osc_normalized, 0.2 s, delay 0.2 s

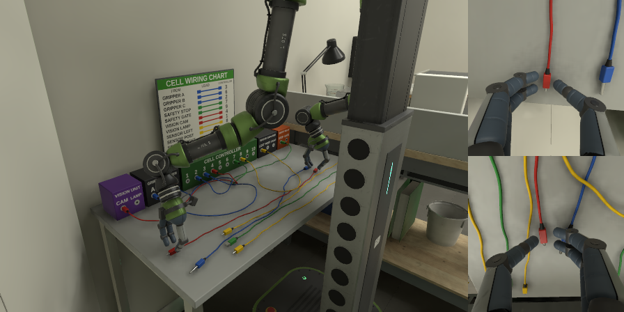R 192 -213 833, 7 -3 -100, 97 22 6, 23, tips 0 -20 145, 12 20 146, -12 20 147. L 206 547 832, 7 4 -100, -100 5 -6, 23, tips 0 20 145, 12 -20 147, -12 -20 147. Base. Camera -430 936 1397, 65 -66 -38, -72 -70 -2

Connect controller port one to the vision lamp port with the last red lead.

[0.000, -0.001, -0.035, 0.000, 0.000, 0.000, 0.63, 0.000, 0.000, 0.000, 0.000, 0.000, 0.000, 0.000, 0.000, 0.000, 0.001, -0.001, -0.032, 0.000, 0.000, 0.000, 0.64, 0.000, 0.000, 0.000, 0.000, 0.000, 0.000, 0.000, 0.000, 0.000, 0.000, 0.000, 0.000]
